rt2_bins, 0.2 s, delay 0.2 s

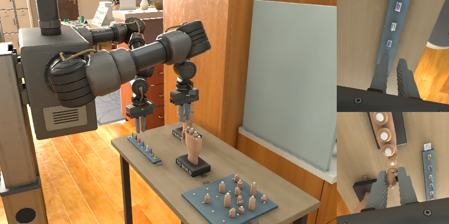R 521 24 202, 0 0 -100, -99 -14 0, 17. L 382 181 106, 0 0 -100, -99 -15 0, 15. Base. Camera -25 -1089 749, 36 85 -39, 92 -40 -1

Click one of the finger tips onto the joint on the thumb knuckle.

0 129 127 115 128 128 128 255 128 128 128 128 128 128 220 128 128 128
